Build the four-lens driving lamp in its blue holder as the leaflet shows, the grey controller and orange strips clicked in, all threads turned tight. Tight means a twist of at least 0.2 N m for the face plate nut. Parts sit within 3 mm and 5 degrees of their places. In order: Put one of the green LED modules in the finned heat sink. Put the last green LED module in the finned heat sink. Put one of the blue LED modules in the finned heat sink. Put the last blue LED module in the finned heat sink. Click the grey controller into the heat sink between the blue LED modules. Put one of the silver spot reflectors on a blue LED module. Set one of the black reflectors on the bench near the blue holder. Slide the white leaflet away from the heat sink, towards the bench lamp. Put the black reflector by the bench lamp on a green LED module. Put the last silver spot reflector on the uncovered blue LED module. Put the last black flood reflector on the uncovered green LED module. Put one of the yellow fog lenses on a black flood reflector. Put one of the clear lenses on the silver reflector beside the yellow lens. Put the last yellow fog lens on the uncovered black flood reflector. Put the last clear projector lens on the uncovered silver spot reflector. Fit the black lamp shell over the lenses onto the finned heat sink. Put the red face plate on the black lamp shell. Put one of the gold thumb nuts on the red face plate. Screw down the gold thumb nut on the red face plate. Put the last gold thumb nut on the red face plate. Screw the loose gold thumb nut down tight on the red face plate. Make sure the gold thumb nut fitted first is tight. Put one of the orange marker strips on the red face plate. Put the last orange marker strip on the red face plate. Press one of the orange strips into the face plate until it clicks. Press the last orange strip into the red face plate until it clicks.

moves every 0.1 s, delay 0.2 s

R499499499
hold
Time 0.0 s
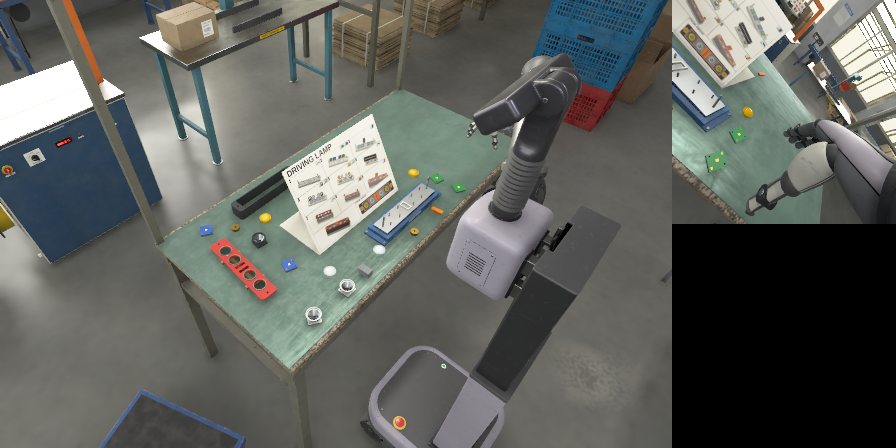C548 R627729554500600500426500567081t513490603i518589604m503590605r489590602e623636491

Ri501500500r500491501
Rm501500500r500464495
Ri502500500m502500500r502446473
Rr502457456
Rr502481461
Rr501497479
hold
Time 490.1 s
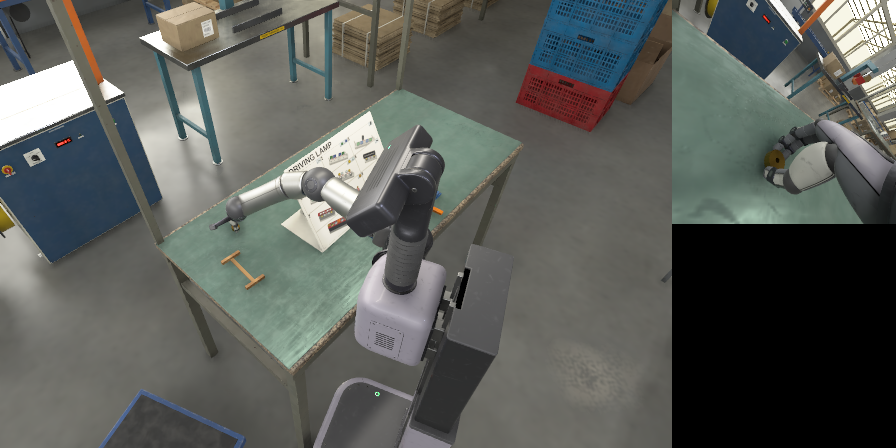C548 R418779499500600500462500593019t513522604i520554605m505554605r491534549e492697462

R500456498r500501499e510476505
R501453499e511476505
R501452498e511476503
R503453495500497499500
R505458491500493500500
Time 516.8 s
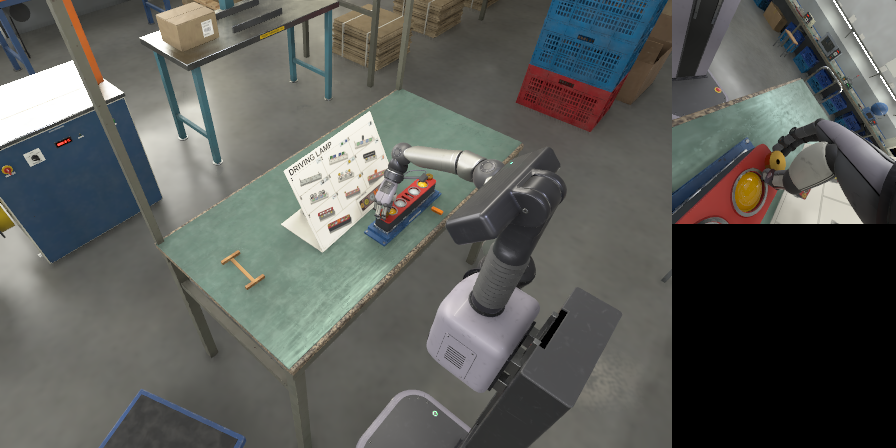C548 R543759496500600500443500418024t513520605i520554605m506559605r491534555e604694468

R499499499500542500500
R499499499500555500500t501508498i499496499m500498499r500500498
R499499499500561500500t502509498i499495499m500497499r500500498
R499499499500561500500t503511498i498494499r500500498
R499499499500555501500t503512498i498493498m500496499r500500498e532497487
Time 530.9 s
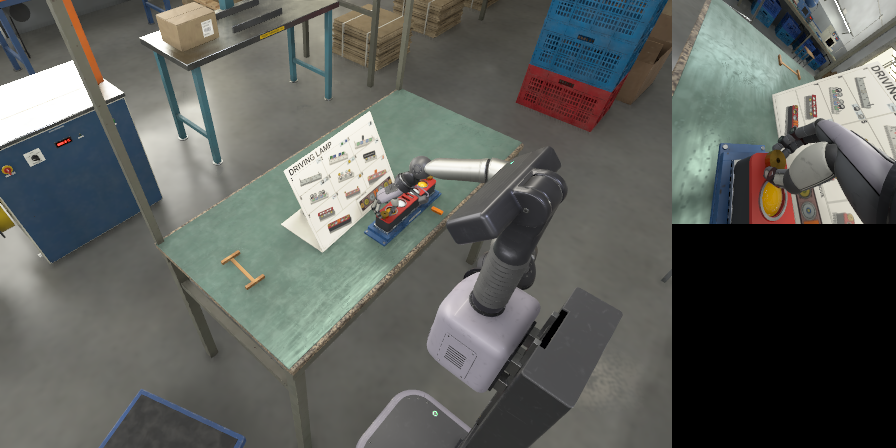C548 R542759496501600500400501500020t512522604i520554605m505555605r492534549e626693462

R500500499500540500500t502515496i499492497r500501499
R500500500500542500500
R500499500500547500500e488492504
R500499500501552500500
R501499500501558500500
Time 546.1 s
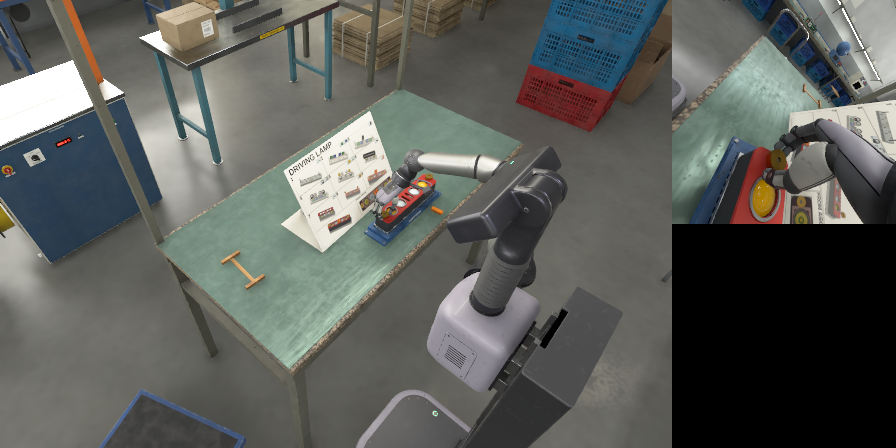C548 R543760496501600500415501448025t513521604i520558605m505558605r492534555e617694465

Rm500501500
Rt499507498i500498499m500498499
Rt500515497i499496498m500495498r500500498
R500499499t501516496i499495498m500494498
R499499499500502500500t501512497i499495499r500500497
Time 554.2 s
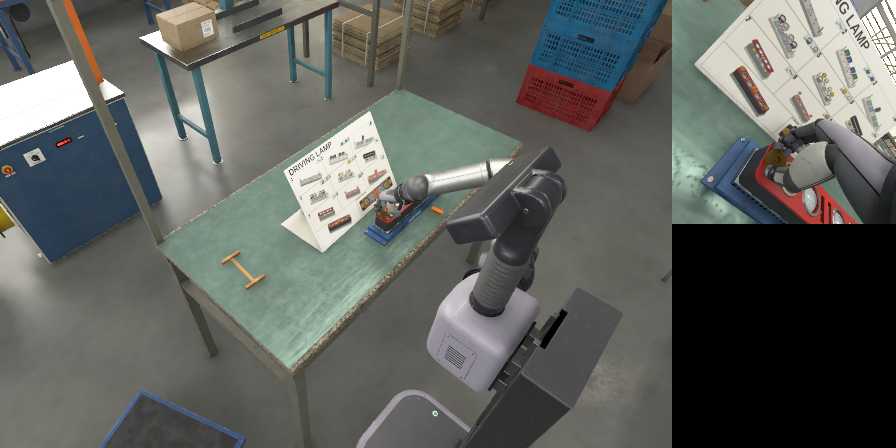C548 R542760496499600500432499574019t513524604i520555605m505556604r492536547e625685461

R501499501500524499500
R501499501500514500500
hold
hold
hold
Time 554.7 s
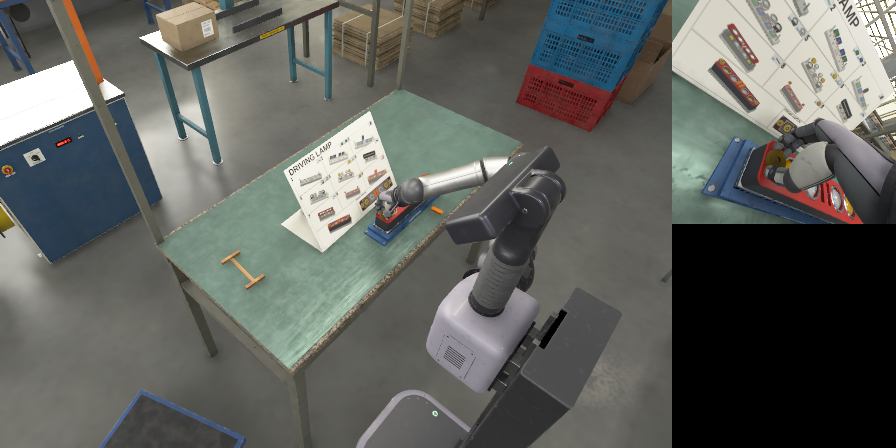C548 R542760496500600500451500587019t513524604i520555605m505556604r492536547e621684461

R502499501500515499500
R502499501500526499500
R502499500500525499500
hold
hold
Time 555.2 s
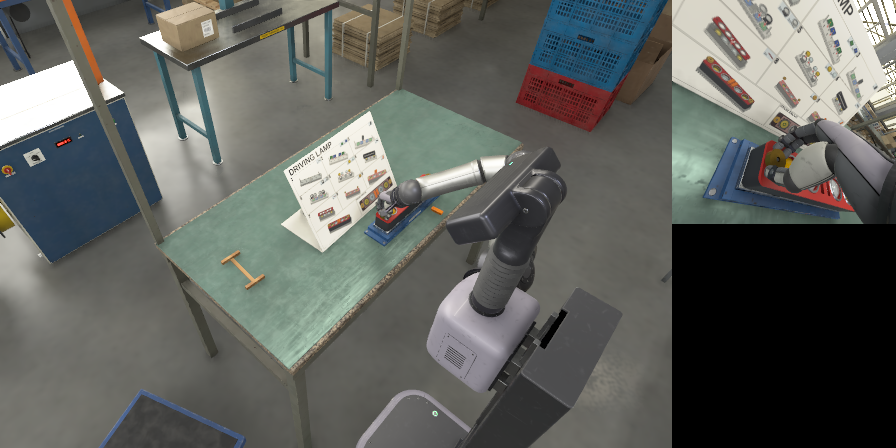C548 R542760496500600500463500593019t513524604i520555605m505555604r492536547e618682462

hold
hold
R502499501500513500500e491500502
R502499501500523500500
R502499500500522499500
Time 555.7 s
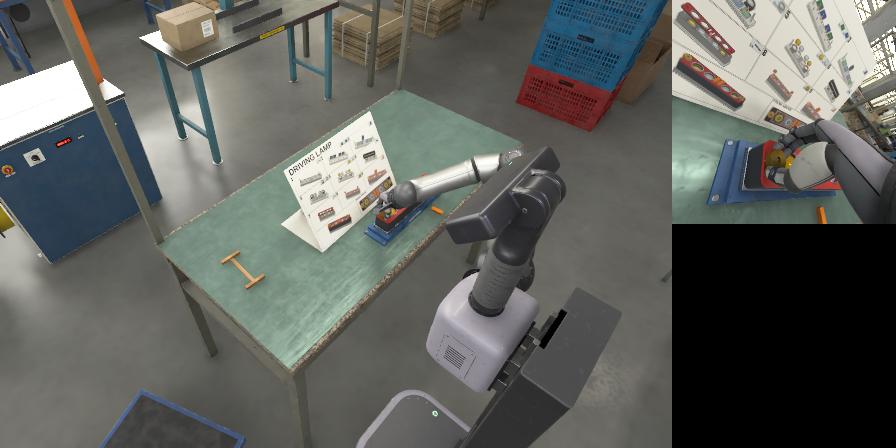C548 R542760496500600500474500597019t512524604i520554605m505556604r492536547e616681462

hold
Rt507525490m500490496
hold
hold
hold
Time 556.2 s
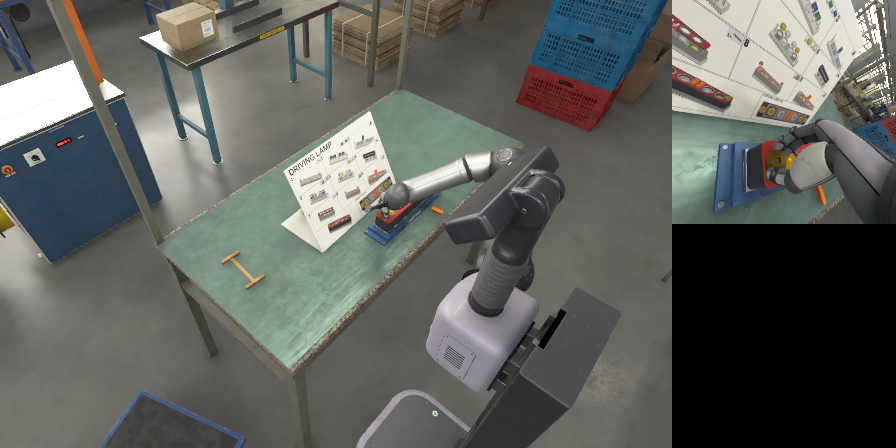C548 R542760496500600500495500600019t510524604i520554605m505556604r492536547e610680463

Rt504513496i498494498m500494498
Rt500501500i500500501m500499500
Rt500499500i500502500m500501500
R502499500t500498500i500503500m500503500
Rt500498499i500503499m500505500
Rt501494500i500506500m500506500r500499502
Rt502495500m500503500r500498505
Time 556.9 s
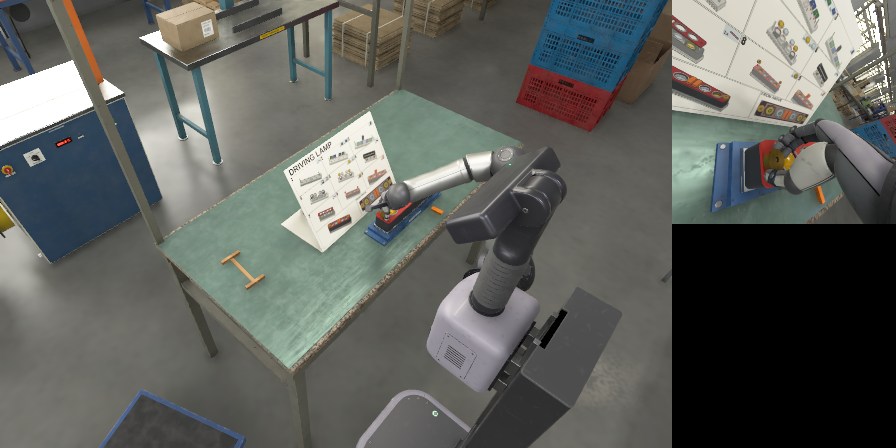C548 R543760496500600500496500600023t510521604i521556605m506557605r492536547e610680463

Rt502497500i499504500r500498506
Rr500499505
Rt501500500m500501500r500500504
Rm500501501
hold
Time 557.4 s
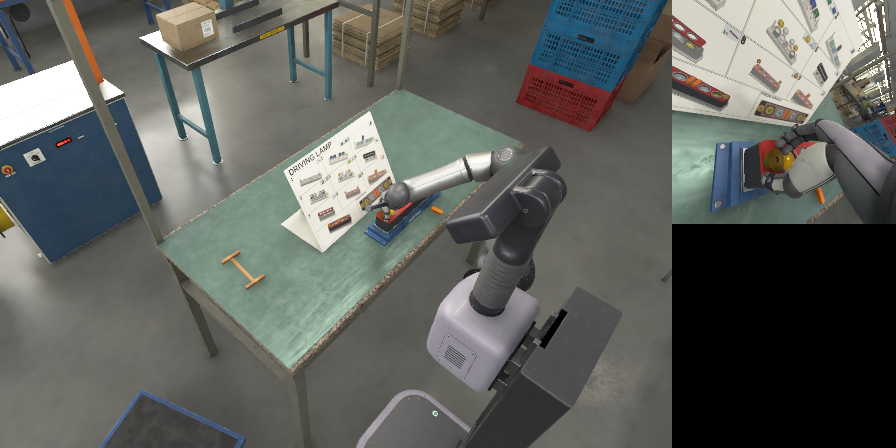C548 R543760497500600500496500600034t512516604i520562605m506562605r492534553e610680463

R499499499500495500500r500500501
R498499499500486500500
R498500499500473500500
R499500499500461500500
R500500498500454500500e538516494
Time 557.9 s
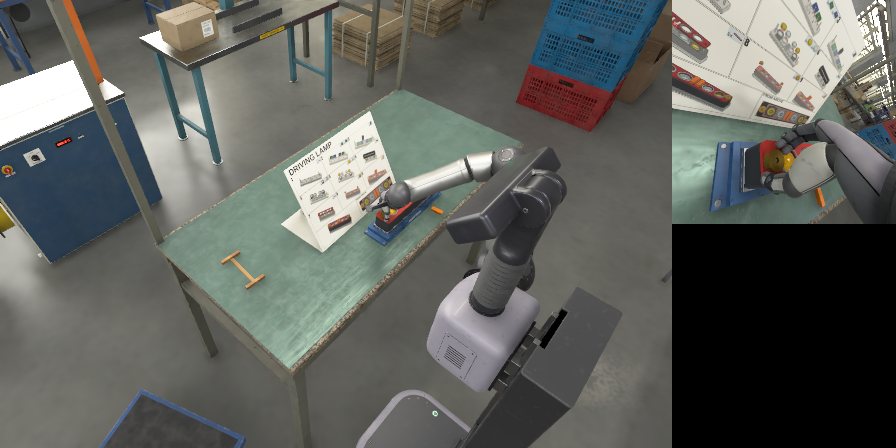C548 R542760496500600500490500599035t512516604i520563605m506563605r492534555e611680463

R500499498500453501500
R500499498500456501500
R499499499500460500500
R499499499501467500500
R499499500501475500500
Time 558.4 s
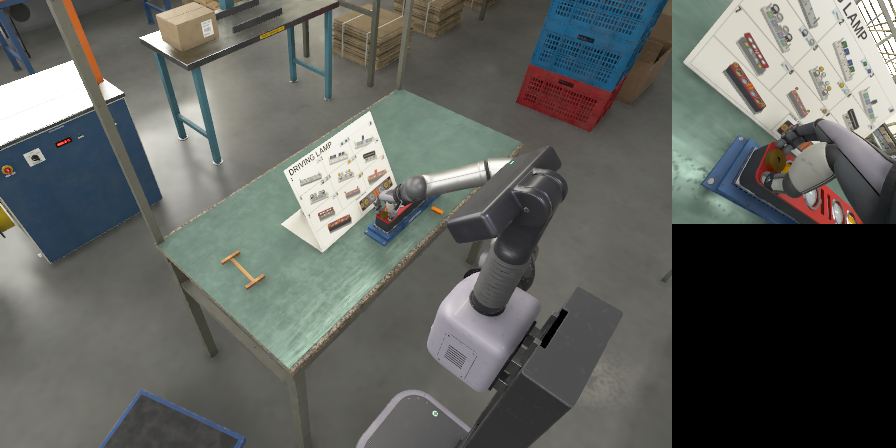C548 R542760496500600499434501575035t512516604i520563605m506563606r492534555e624685461

R499499500500484501500
R500499500500491500500
hold
hold
Rt500504501i500496501m500494500
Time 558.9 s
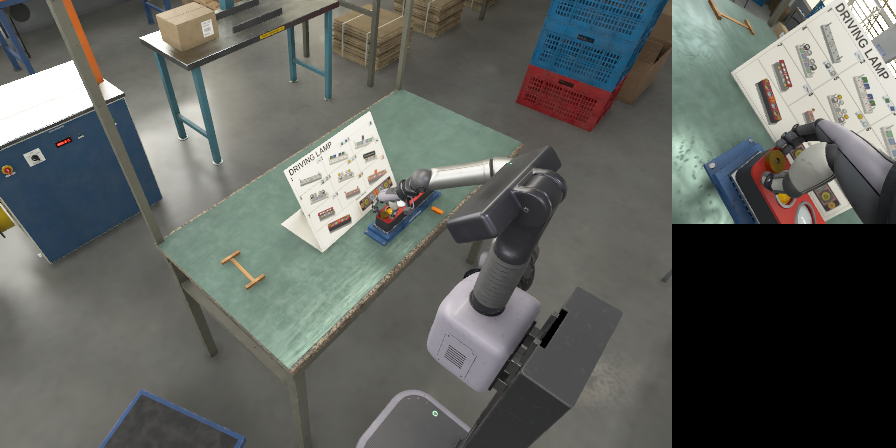C548 R542760496500600500412500547035t512516604i520563605m506563606r492534555e626686460

hold
Rt500505500i500496500m500494499
Rt500506500i500494500m500494500
Rt500506500i500494500m500495500
Rt500500499i500495500m499500500
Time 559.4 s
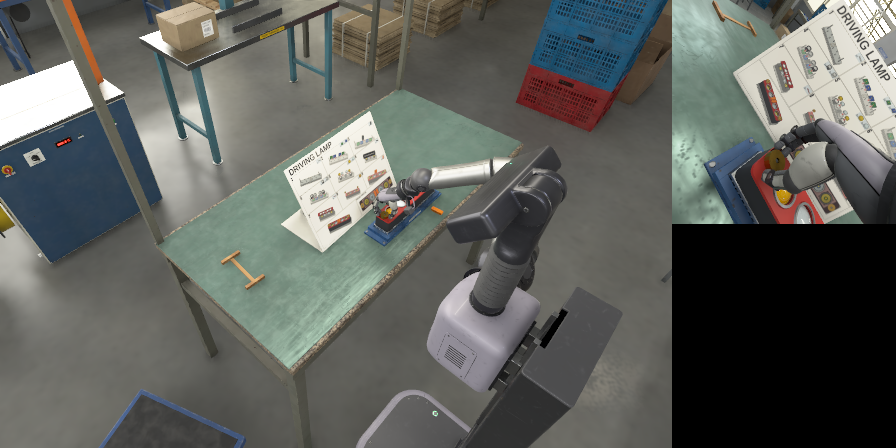C548 R542760496500600500411500546026t512519605i520559606m506557605r492534555e626686460

Rt500503499i500498499m500498499
Rt501515496i499494498m499493497r500500499
Rt503526492i498489496m500487495r500500497
Rt504533487i498485495m499484493
hold
Rt502531487r500500498
